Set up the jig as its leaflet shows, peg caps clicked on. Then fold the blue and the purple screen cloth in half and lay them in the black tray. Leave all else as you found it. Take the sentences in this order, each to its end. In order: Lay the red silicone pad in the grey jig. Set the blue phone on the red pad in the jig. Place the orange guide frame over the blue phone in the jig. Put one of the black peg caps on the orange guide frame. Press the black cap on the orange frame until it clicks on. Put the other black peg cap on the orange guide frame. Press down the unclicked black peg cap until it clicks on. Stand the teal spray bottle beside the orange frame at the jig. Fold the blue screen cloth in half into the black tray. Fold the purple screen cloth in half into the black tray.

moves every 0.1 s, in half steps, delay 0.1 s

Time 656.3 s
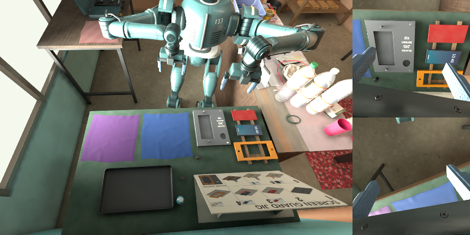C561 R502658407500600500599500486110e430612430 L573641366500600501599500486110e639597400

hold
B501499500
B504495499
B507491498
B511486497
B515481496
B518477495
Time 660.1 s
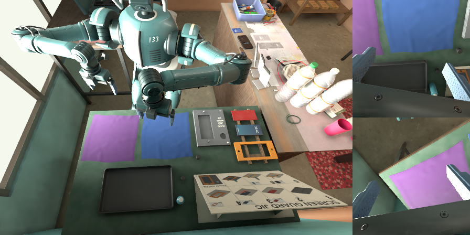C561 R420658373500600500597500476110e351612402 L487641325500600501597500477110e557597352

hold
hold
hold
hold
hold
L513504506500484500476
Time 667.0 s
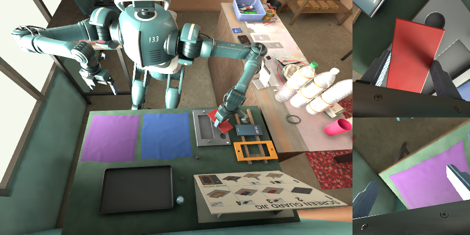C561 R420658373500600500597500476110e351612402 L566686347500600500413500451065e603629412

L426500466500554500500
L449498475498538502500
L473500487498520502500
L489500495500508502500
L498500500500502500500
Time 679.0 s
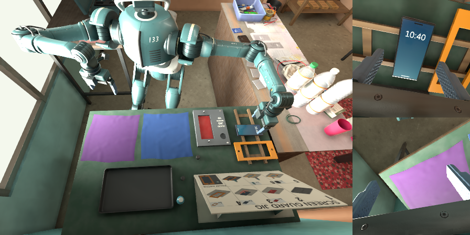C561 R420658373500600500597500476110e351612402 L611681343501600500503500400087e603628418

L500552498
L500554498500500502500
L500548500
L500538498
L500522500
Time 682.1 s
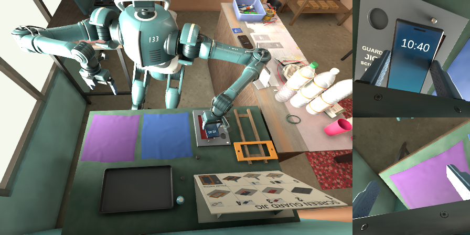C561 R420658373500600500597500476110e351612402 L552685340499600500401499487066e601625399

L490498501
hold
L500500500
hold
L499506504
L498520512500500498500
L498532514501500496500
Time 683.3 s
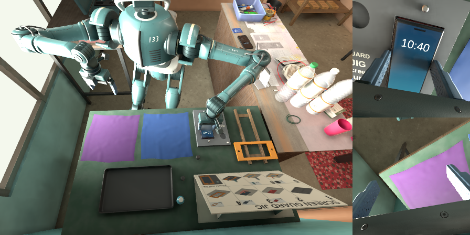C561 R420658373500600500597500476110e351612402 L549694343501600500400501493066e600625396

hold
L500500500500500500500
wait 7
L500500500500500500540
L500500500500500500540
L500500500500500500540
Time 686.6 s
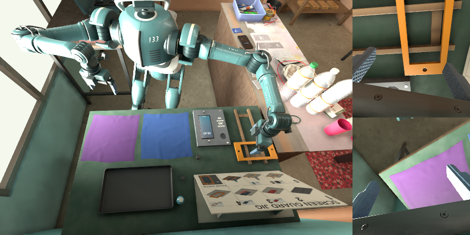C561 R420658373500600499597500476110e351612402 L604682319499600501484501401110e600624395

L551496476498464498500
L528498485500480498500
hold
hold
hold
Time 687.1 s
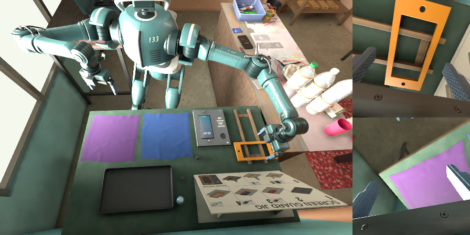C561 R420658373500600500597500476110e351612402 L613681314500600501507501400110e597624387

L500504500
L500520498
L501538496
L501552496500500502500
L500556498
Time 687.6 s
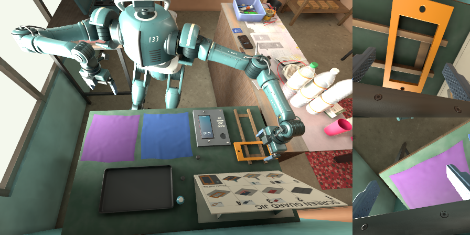C561 R420658373500600500597500476110e351612402 L613686314500600501507501400110e597625387

L498550498
L498538500
L500520500
hold
hold
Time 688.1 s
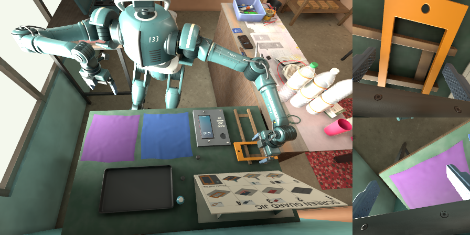C561 R420658373500600500597500476110e351612402 L613696314499600500507500400110e596627385

L500500500
L500500500500500500479
hold
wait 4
L500496500
L500482500500500500490
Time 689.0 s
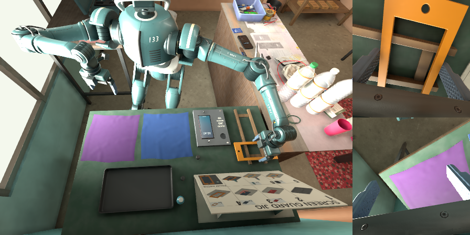C561 R420658373500600500597500476110e351612402 L613696314499600500507500400096e596627385

L496462501498502500500
L477446509498516500500
L453442520500534500500
L423458533502554500500
L404480542502566500500
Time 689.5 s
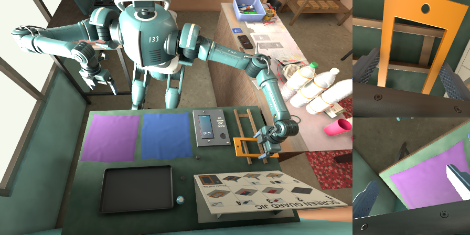C561 R420658373500600500597500476110e351612402 L608686316500600500494500400095e598625390

L395494545502572500500
L389500546502576502500
L389502546502576502500
L389502546502576500500
L391502545502576500500
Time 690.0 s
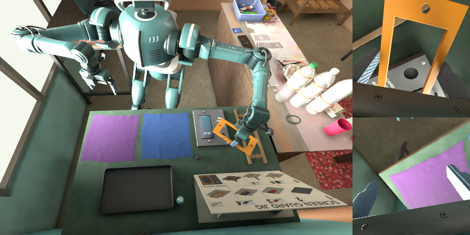C561 R420658373500600500597500476110e351612402 L581684327500600501435500424095e601624400

L389504544502576502500
L398510541502570502500
L408516539502564500500
L434514528500546500500
L458512517500530502500
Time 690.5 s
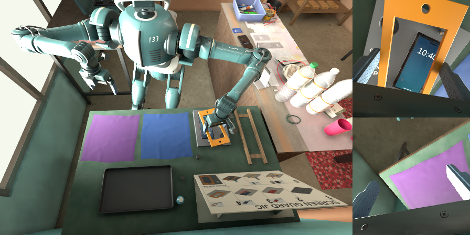C561 R420658373500600500597500476110e351612402 L555685339501600501402501479095e601624398

L481506508502514502500
L494502503
hold
L500500500500500500500
hold
L500504502
L499506504500500498500
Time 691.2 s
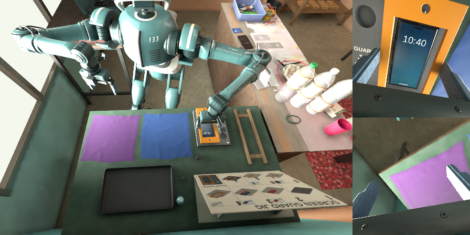C561 R420658373500600500597500476110e351612402 L549687342500600501400500493095e600625396

L499508506
L499508506498502498500
L500510502
L500510500
L500510500
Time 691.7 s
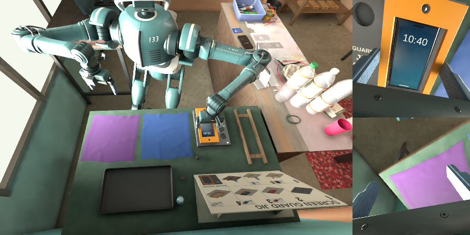C561 R420658373500600500597500476110e351612402 L549689343502600501400502494095e600625396

L500508500
L500508500
L500510500
L500510500
L500510500
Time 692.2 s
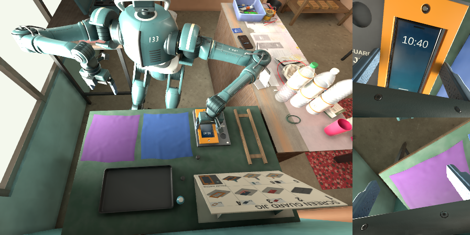C561 R420658373500600500597500476110e351612402 L549692343502600501400502494095e600625396

L500510500
L500510500
L500508500
L500508500
hold
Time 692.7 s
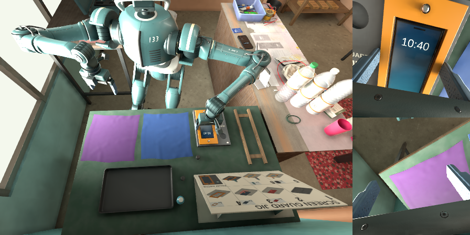C561 R420658373500600500597500476110e351612402 L549694343501600501400501494095e600625395

L500500500
hold
hold
hold
hold
hold
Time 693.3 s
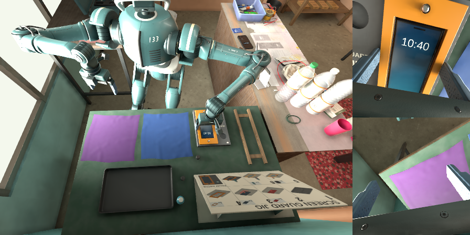C561 R420658373500600500597500476110e351612402 L549694343502600501400502494095e600625395

L500500500500500500515
hold
hold
hold
L500496500
L500480500
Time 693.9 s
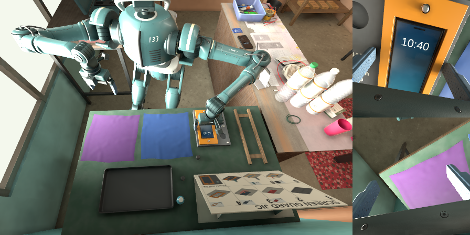C561 R420658373500600500597500476110e351612402 L549694343502600501400502494110e600625395

L495462489500494500500
L482454463500478500500
L468458435500460500500
L457470414500446500500
L450482403500438500500
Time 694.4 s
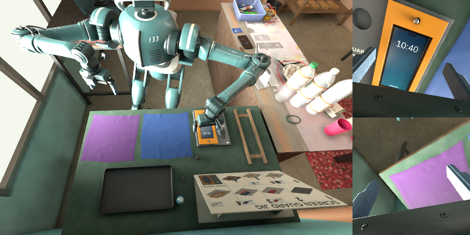C561 R420658373500600500597500476110e351612402 L545685336501600501402502479110e598626389

L449488397498436500500
L449490395498436500500e435502409
L449488395498436500500
L449488395496436499500
L451490397496436499500
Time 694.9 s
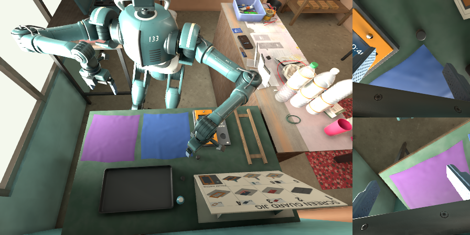C561 R420657373500600499597500476110e351612402 L532681309501600502430502429110e582628364

L451490397496436499500
L456490406498440500500
L460490416498448500500
L471492440496462499500
L485496462496478499500
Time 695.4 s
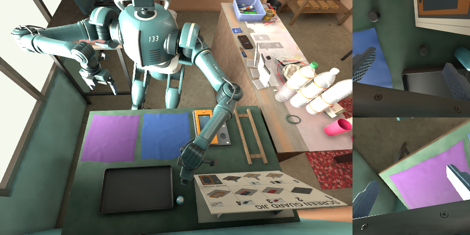C561 R420658373500600500597500476110e351612402 L519679284500600502477502403110e558627348

L494498481498490500500
hold
hold
hold
hold
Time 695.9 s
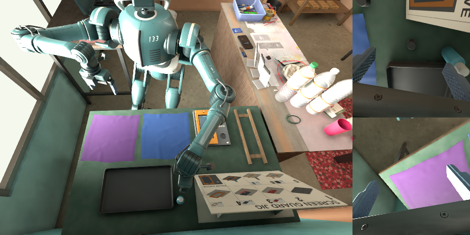C561 R420658373500600500597500476110e351612402 L516678280501600501487501401110e552627345

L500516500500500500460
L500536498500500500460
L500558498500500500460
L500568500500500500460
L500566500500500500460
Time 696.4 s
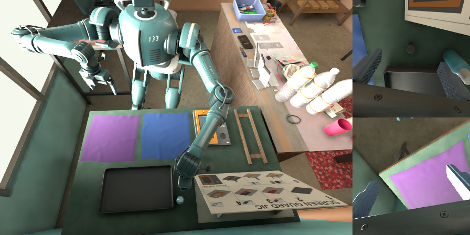C561 R420658373500600500597500476110e351612402 L517685279501600500487501401087e552630345

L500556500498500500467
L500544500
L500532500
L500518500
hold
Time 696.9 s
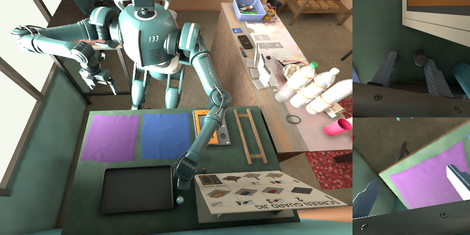C561 R420658373500600500597500476110e351612402 L517698279501600500488500401045e551636346

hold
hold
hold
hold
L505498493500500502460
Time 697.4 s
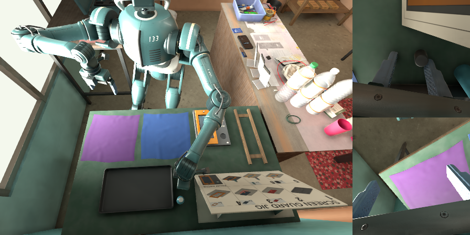C561 R420658373500600500597500476110e351612402 L517699279501600500488500401045e551636346

L510498485500500502460
L510498483502500500460
L510500487
L505500493
L502500496
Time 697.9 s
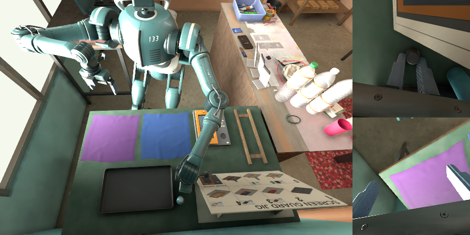C561 R420658373500600500597500476110e351612402 L519699276500600501487501401019e548636345

hold
hold
hold
L500482500
L503464504
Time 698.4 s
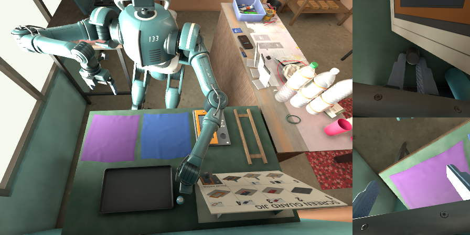C561 R420658373500600500597500476110e351612402 L519699276500600501487501401018e547636345

L517450526500504500500
L534450553500506500500
L549462575500508500500
L555482590502510500500
L560494598502512500500
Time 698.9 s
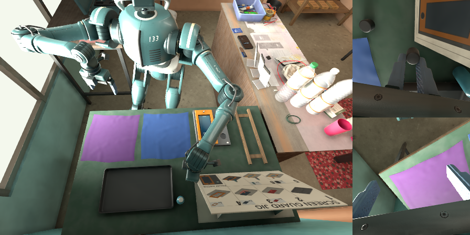C561 R420658373500600500597500476110e351612402 L527688288501600499483500402018e563632350

L562494601502512500500
L562494599502512500500
L560494598502512500500
L555494592502510500500
L550494583502508500500
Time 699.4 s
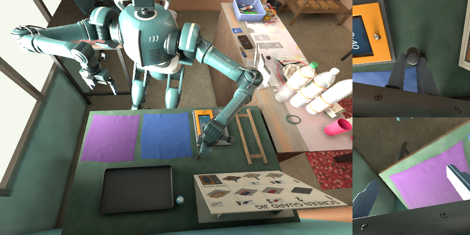C561 R420658373500600500597500476110e351612402 L543686313501600499472500404018e587630370

L539498561502506500500
L525498538502506500500
L512500518
L503500506
hold
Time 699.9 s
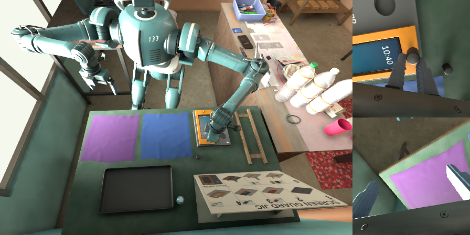C561 R420658373500600500597500476110e351612402 L550685324500600500468500405018e595627384

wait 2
L496502501
L494504501
L492506501
L492504501
L490504503
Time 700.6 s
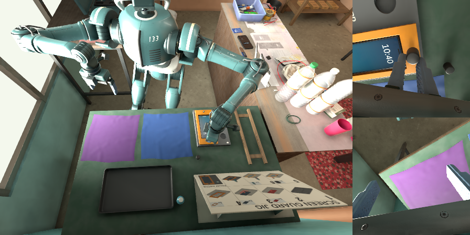C561 R420658373500600500597500476110e351612402 L549686324500600500468501405018e595627384

L492504503
L494506501
L498506500
L500508498
L500508498
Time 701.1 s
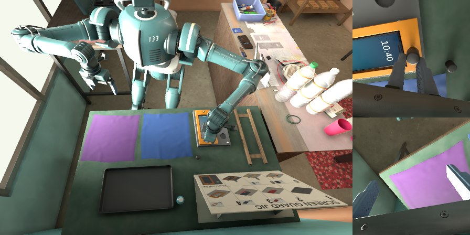C561 R420658373500600500597500476110e351612402 L547687325500600501468501405018e595628383

L500508500
L500510500
L500510500
L500510500
L500510500
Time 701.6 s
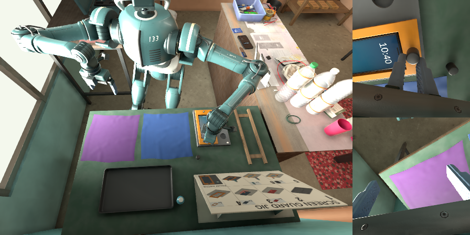C561 R420658373500600500597500476110e351612402 L547689325500600500468501405018e595628383

L500514500
L500518500
L500516500
L500512500
L500516500
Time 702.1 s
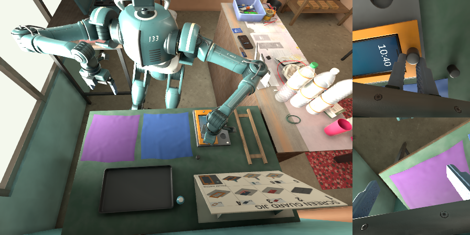C561 R420658373500600499597500476110e351612402 L548691325501600500468500405018e595628383

L500520500
L500524500
L500502498500500500500
hold
hold
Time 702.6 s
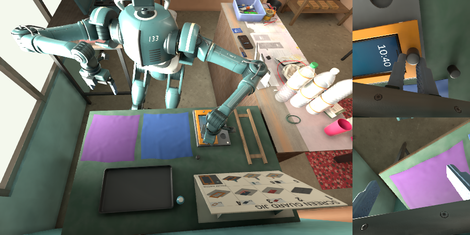C561 R420658373500600500597500476110e351612402 L548691325501600500468500405018e595629383

L500498500
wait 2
L500498500
L500498500
L500498500
hold
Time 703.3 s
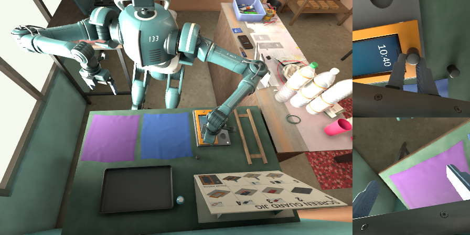C561 R420658373500600500597500476110e351612402 L547691325501600500468500405018e595628383

hold
L500500500502500502511
hold
L500500500500500500500
hold
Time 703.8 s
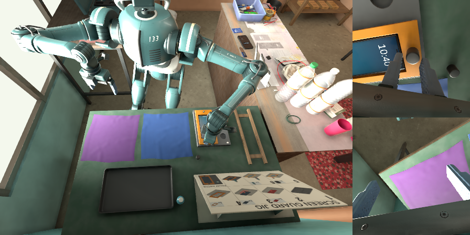C561 R420658373500600500597500476110e351612402 L548691325500600500468500405029e595628383

L500498500
L500484500
L502470500
L508468497
L517476494502500502500
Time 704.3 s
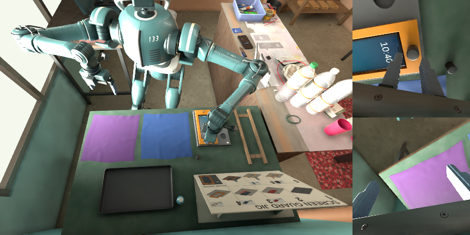C561 R420658373500600500597500476110e351612402 L548687325500600500468500405029e595628383

L515488496
hold
hold
hold
L500500500500500500471
hold
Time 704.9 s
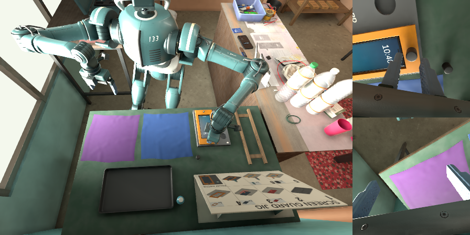C561 R420658373500600500597500476110e351612402 L550684324499600501468501405029e595627384

hold
hold
hold
hold
L500502500
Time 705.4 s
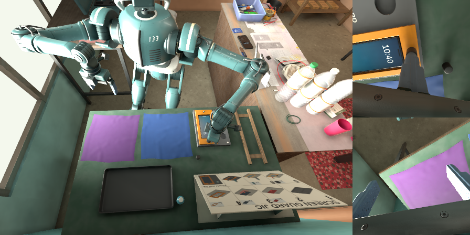C561 R420658373500600500597500476110e351612402 L550684324499600501468501405000e595627384

L500506500
L500508500
L500510500
L500510500
L500510500
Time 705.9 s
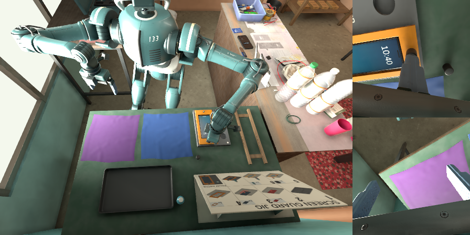C561 R420658373500600500597500476110e351612402 L550686324499600501468501405000e595627384

L500508500
L500508500498500500500
L500510500
L500514500
L500518500
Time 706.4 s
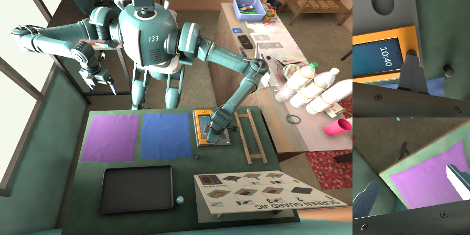C561 R420658373500600499597500476110e351612402 L550687324500600500468499405000e595628384

L500522500
L500524500
L500528500
L500532500
L500536500
L500538500
L500542498
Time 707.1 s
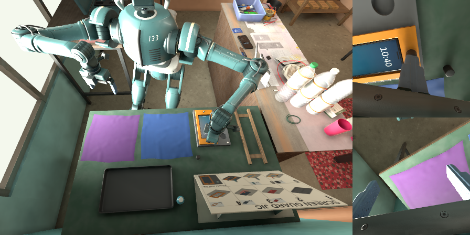C561 R420658373500600499597500476110e351612402 L550687324500600499468499405000e595628384

L502504496500500500500
L500504498502500500500
hold
hold
hold
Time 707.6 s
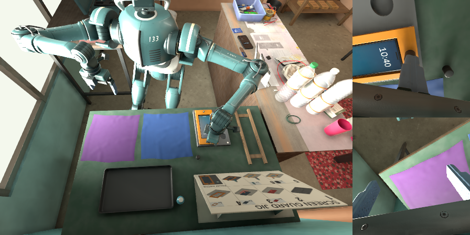C561 R420658373500600500597500476110e351612402 L550687324500600500469500405000e595628384

hold
R500502500 L496486499500500500540
L494470497500504500540
L493468489499526496540
L492480485497550492534
L492492483495568489500
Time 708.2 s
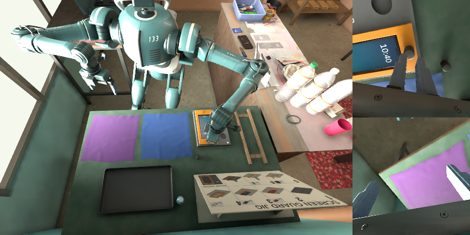C561 R420658373500600500597500476110e351612402 L549683323501600499462500408020e595627383

L490498483491576491500
L490504481491576491500
L487506478489576493500
L485508476489578493500
L485508476487576494500
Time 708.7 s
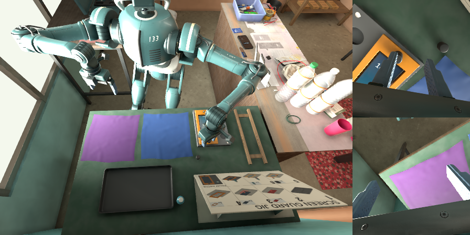C561 R420658373500600500597500476110e351612402 L546683318506599489413500451045e593628380

L485508476486578496500
L483506478486578500500
L483506478486578502500
L480508479486576502500
L482508482488572502500
